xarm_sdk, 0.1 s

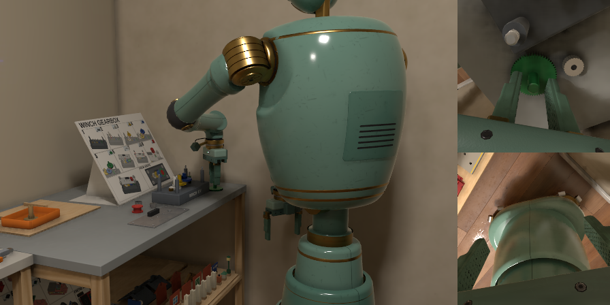R 283 -39 683, 0 0 -100, 0 -100 0, 110. L 521 95 834, 0 0 -100, 100 -6 0, 28. Base. Camera -1004 871 1202, 87 -47 -15, -48 -88 0
right.set_servo_cartesian([282.6, -39.2, 682.5, 180.0, 0.0, 0.0])
right.set_gripper_position(850)
left.set_servo_cartesian([521.0, 95.0, 833.6, -179.8, 0.2, 86.6])
left.set_gripper_position(215)
base.move(0.0, 0.0, 0.0)

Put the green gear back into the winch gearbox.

right.set_servo_cartesian([282.4, -39.1, 682.7, 180.0, 0.0, 0.0])
left.set_servo_cartesian([521.3, 95.1, 829.1, -180.0, 0.2, 86.6])
base.move(0.0, -0.1, 0.0)
